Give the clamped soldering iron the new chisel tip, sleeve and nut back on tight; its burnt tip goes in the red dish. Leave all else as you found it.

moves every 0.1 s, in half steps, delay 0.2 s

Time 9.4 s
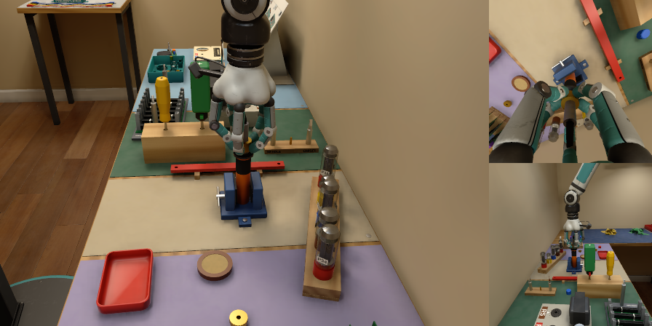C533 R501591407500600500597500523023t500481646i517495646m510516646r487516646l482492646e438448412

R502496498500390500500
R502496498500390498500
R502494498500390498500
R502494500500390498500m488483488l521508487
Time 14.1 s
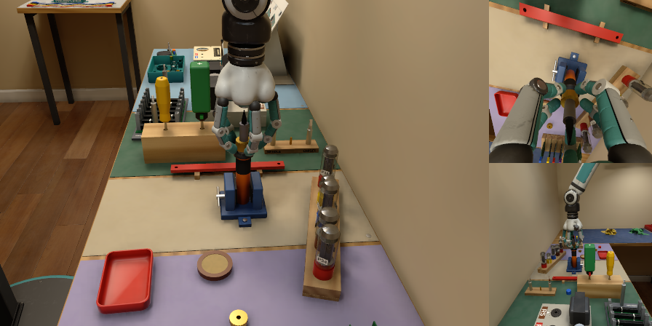C533 R501591407500600500575500434034t500475647i524493646m515520646r485520647l476492647e438448412

R498498500500610498500
R498498500500608500500
R498498500500608500500
R498498500500610500500
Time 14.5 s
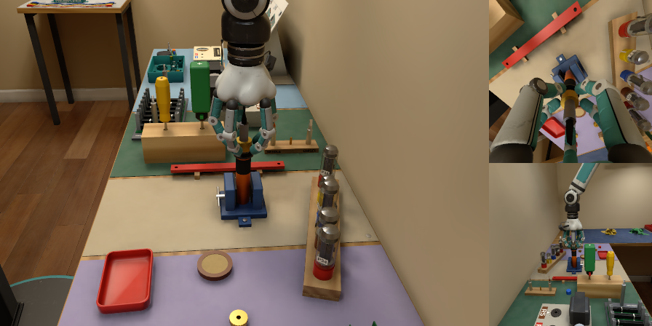C533 R501591407500600500505500400034t500475647i524493646m515520646r485520647l476492647e438448412

R498498500500610500500
R498498498500610500500
R498498498500610500500
R498498500500602500500
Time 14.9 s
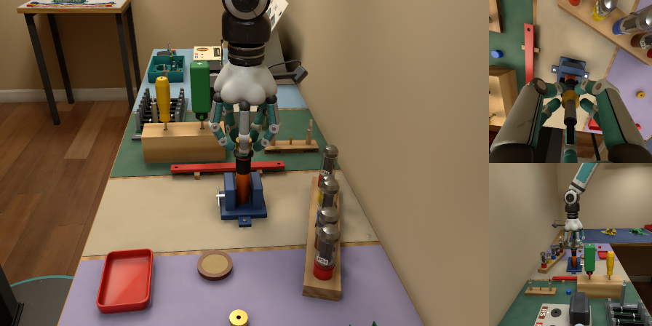C533 R501591407500600500425500434034t500475647i524493646m515520646r485520647l476492647e438448412

R498498500500564500500
R498498500500524500500
hold
hold
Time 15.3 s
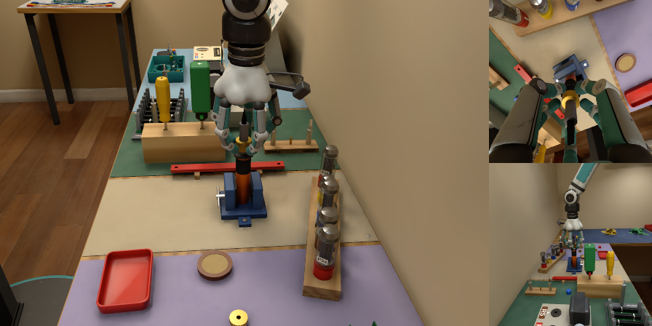C533 R501591407500600500401500486034t500475647i524493646m515520646r485520647l476492647e438448412

Rt500502500i499500501m499499500r501499500l502501500
Rt500505500i496501501m497496500r503496500l505502500
Rt500505500i496501500l505502500
Rt500505500i494502500m497496500r503496500l506502500
Rt500501499i497501499m499498499r501498499l503501499
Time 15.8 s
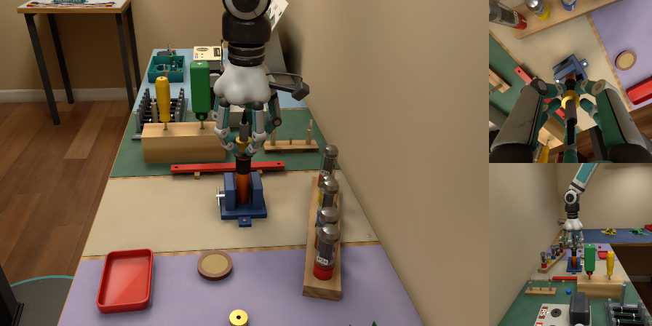C533 R501590407500600500401500487031t500477647i523493647m514519647r486519647l477493647e438448412

Rt500507496i490503494m494492494r506491494l510503494
Rt500512493i483505489m489485489r511485489l518505489
Rt500510495i485505492m491487492r510487492l515505491
R498496500500498498500i486505492r509488492
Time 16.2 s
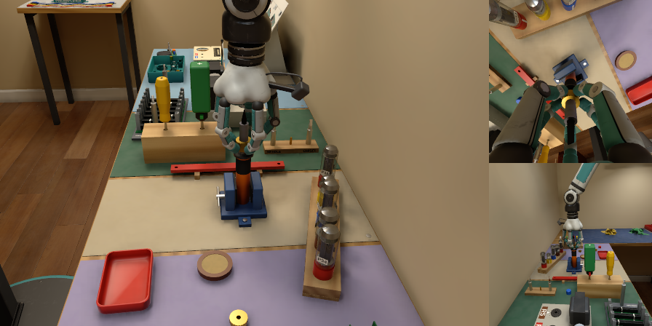C533 R501591407500600500401500487025t500480646i519494647m512517646r487517647l480494647e438448412

R498496500500484498500m492489493
R498496500500468500500l514506492
R498496500500448500500
R498496500500430500500
